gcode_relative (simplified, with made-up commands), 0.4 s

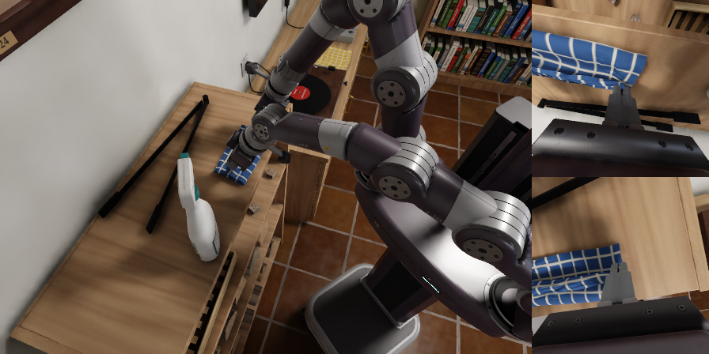R 212 -537 354, 28 -34 -90, -80 -59 -2, 1. L 354 -430 354, 27 -42 -87, 81 59 -3, 2. Camera 553 68 1032, -30 -50 -82, -85 53 -1

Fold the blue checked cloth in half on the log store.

T1 G91 G1 X7.9 Y-11.9 Z-9.0 A-0.3 B0.5 C-0.5 S1.7
T2 G91 G1 X5.7 Y-8.7 Z-9.4 A-2.5 B-0.6 C-0.2 S1.3
